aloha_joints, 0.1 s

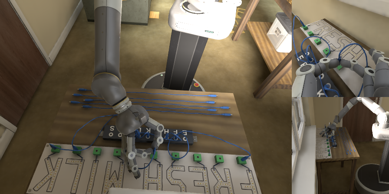R joints 42 60 32 94 34 43 -46, 709 20 66, 36 71 -60, 88 -47 -2, 2, tips 0 -16 160, 30 91 177, 0 10 162, -30 92 178. Torso joints 767. Base. Camera 892 53 645, -54 -19 -82, -35 94 2
[0.725, 1.048, 0.563, 1.643, 0.599, 0.746, -0.798, 0.01, 0.000, -0.016, 0.160, 0.030, 0.091, 0.177, 0.000, 0.010, 0.162, -0.030, 0.092, 0.178, 0.767, 0.000, 0.000, 0.000]

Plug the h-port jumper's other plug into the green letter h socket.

[0.740, 1.064, 0.580, 1.656, 0.621, 0.714, -0.823, 0.00, 0.000, -0.002, 0.150, 0.030, 0.094, 0.177, 0.000, -0.011, 0.148, -0.030, 0.094, 0.177, 0.767, 0.000, 0.000, 0.000]
